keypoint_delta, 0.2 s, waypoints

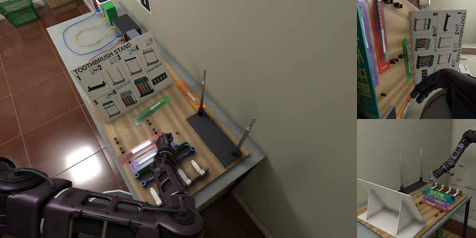R -51 742 335, 51 70 50, -68 -2 73, 33, tips 12 17 104, 20 62 105, 5 62 105, -8 34 56, -18 32 50. Base. Camera 893, -3 86 51, 100 4 0

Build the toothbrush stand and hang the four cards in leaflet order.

R490528475490521468490523480t500500500m500500499l500500500 B500500500
